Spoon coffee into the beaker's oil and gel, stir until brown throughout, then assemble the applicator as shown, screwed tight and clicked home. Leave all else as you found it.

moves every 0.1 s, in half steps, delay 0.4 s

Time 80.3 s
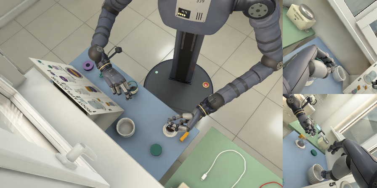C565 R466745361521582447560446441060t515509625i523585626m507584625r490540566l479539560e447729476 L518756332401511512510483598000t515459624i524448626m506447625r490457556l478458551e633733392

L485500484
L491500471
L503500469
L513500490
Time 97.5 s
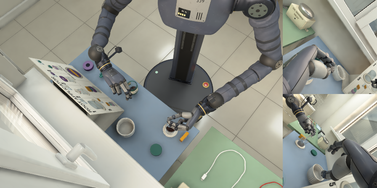C565 R466744361521582447560446441060t515509625i523585626m507584625r490540566l479539560e447729476 L517756332401511512510483598000t514459624i524448626m506447625r490457556l478458551e632734394

L511500539
L498498538
L485500510
L481500480
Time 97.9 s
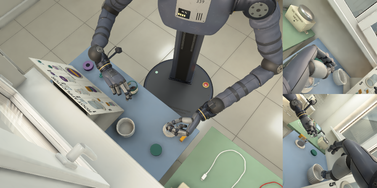C565 R466745360521582447560446441060t515509625i523585626m507584625r490540566l479539560e447729476 L517756327401511512510483598000t515459624i524448626m506447625r490457556l478458551e632732388

L489500461t501489496i499506497m500507496
L502500462
L515500490
L520500522
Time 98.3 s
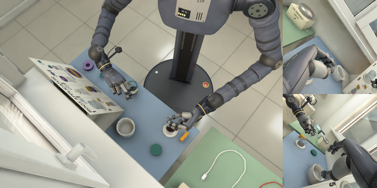C565 R466744361521582447560446441060t515509625i523585626m507584625r490540566l479539560e447729476 L516756332401511512510483598000t515459624i524448626m506447625r490457556l478458551e632734394

L512500540
L498498538
L485500510
L480500478
